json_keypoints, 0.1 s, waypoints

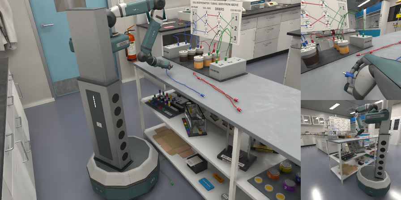R 403 -199 838, 70 13 -70, 19 -98 1, 1, tips 17 34 106, 19 57 107, 6 44 64. Base. Camera -1040 -1136 1437, 71 55 -44, 58 -81 -8
{"arm": {"points": [318.0, -215.1, 921.6, 400.5, -188.9, 837.8, 404.6, -209.7, 838.1], "thumb": [17.0, 34.5, 106.1], "index": [18.7, 57.3, 107.1], "middle": [6.0, 43.9, 64.3]}, "base": [0.0, 0.0, 0.000]}

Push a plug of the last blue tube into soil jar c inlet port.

{"arm": {"points": [316.7, -221.5, 970.4, 399.9, -194.5, 887.5, 403.9, -215.5, 887.5], "thumb": [18.1, 42.9, 102.4], "index": [20.4, 49.0, 102.2], "middle": [6.0, 45.1, 62.9]}, "base": [0.0, 0.0, -0.001]}
